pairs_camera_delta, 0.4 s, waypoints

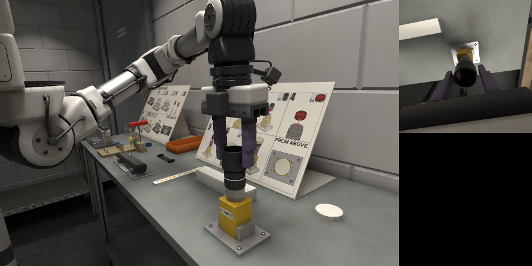R 61 40 419, 7 97 23, 63 14 -77, 52. Base. Camera 289, -6 -97 -22

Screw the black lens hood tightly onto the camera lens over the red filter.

position x=+0 y=-1 z=+1 rotation rx=-3.6 ry=-54.6 rz=-12.7 | base forward=+0 left=+0 turn_left=+0.0
